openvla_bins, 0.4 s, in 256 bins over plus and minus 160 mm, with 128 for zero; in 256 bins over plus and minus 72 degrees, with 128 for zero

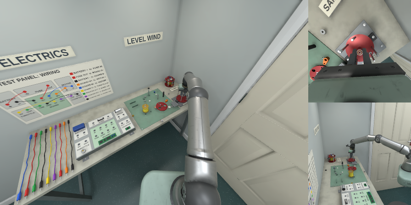R 279 -76 1000, 1 59 81, 100 7 -7, 18. Head 2 45. Camera 720, 0 -70 -71

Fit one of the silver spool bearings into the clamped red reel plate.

128 143 143 128 128 128 0 128 128
